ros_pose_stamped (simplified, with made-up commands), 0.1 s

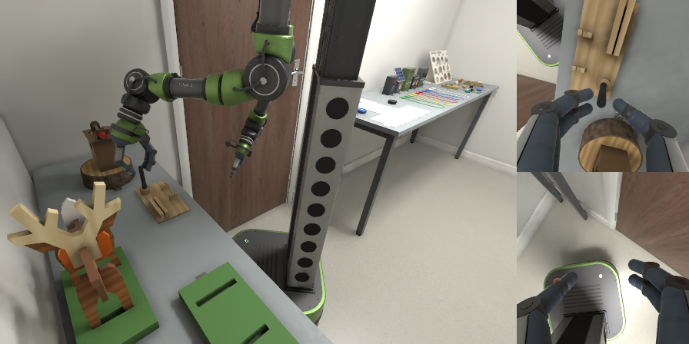R 230 -201 651, 32 5 -95, -7 -99 -7, 70, tips 0 -44 145, 12 43 146, -12 43 146. L 443 228 895, -5 -2 -100, 58 82 -4, 27, tips 0 22 145, 12 -21 147, -12 -21 147. Base. Camera 49 871 1312, 5 -85 -52, -99 -9 5
right_pose: {position: {x: 0.2304, y: -0.2012, z: 0.6515}, orientation: {x: -0.986, y: 0.041, z: -0.161, w: 0.030}}
right_gripper: {position: 0.0696}
right_thumb: {thumb_x: 0.0000, thumb_y: -0.0439, thumb_z: 0.1452}
right_index: {index_x: 0.0115, index_y: 0.0428, index_z: 0.1463}
right_middle: {middle_x: -0.0115, middle_y: 0.0430, middle_z: 0.1461}
left_pose: {position: {x: 0.4428, y: 0.2280, z: 0.8946}, orientation: {x: -0.304, y: -0.952, z: 0.016, w: 0.020}}
left_gripper: {position: 0.0265}
left_thumb: {thumb_x: 0.0000, thumb_y: 0.0224, thumb_z: 0.1455}
left_index: {index_x: 0.0115, index_y: -0.0214, index_z: 0.1467}
left_middle: {middle_x: -0.0115, middle_y: -0.0212, middle_z: 0.1468}
base: {forward: 0.0000, left: 0.0000, turn_left: 0.000}

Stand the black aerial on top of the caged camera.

right_pose: {position: {x: 0.2305, y: -0.2012, z: 0.6514}, orientation: {x: -0.986, y: 0.041, z: -0.161, w: 0.030}}
right_gripper: {position: 0.0704}
right_thumb: {thumb_x: 0.0000, thumb_y: -0.0441, thumb_z: 0.1452}
right_index: {index_x: 0.0115, index_y: 0.0431, index_z: 0.1463}
right_middle: {middle_x: -0.0115, middle_y: 0.0427, middle_z: 0.1461}
left_pose: {position: {x: 0.4430, y: 0.2279, z: 0.8949}, orientation: {x: -0.304, y: -0.952, z: 0.016, w: 0.020}}
left_gripper: {position: 0.0175}
left_thumb: {thumb_x: 0.0000, thumb_y: 0.0174, thumb_z: 0.1455}
left_index: {index_x: 0.0115, index_y: -0.0164, index_z: 0.1467}
left_middle: {middle_x: -0.0115, middle_y: -0.0162, middle_z: 0.1468}
base: {forward: 0.0000, left: -0.0001, turn_left: 0.000}
